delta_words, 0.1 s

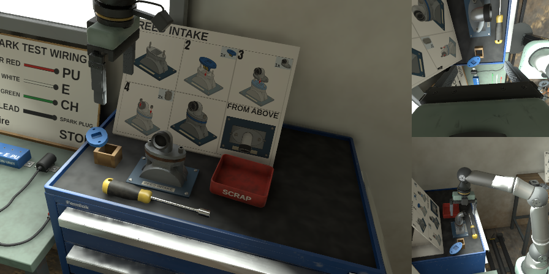R -142 299 592, -6 99 8, -23 7 -97, 110. Camera 522, 6 57 82, 99 -11 0

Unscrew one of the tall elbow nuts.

R close 40
